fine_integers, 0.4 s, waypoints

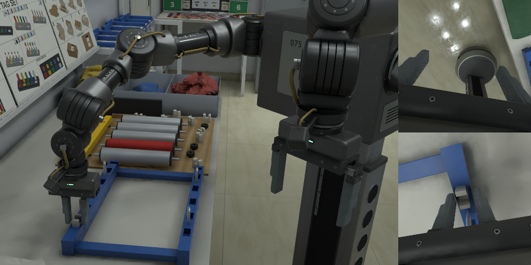R 668 -271 57, 3 1 -100, 67 -75 1, 30. L 563 288 333, 0 0 -100, 0 -100 0, 110. Base. Camera 1097 598 691, -64 -66 -39, -73 68 3
66803,-27056,5744,-29332,-11175,-470,3034,56346,28806,33281,31411,9,0,11000,0,0,0

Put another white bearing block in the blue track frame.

66632,-26994,6024,-29287,-11153,-357,3421,56422,28755,33279,31416,7,-5,11000,32,-2,2
